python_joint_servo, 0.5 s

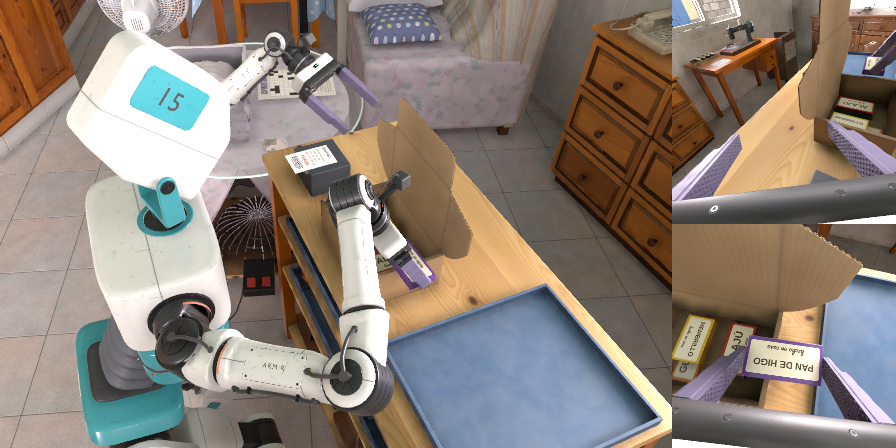R joints 114 46 -80 113 -91 96 63, 491 -178 989, 50 3 -87, 6 -100 0, 109. L joints 67 55 -25 90 -78 79 -25, 572 248 1044, 51 -72 -47, -82 -58 0, 128. Torso joints 193. Base. Camera 66 -832 1856, 27 65 -71, 92 -38 0
right.servo_j([1.982, 0.799, -1.390, 1.965, -1.595, 1.668, 1.103])
right.gripper.move(0.109)
left.servo_j([1.163, 0.958, -0.433, 1.570, -1.353, 1.378, -0.435])
left.gripper.move(0.128)
torso.move(0.193)
base.move(0.000, 0.000, 0.000)

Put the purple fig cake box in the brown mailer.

right.servo_j([1.990, 0.409, -1.449, 1.789, -1.653, 1.659, 1.359])
right.gripper.move(0.099)
left.servo_j([1.161, 0.958, -0.433, 1.571, -1.352, 1.376, -0.437])
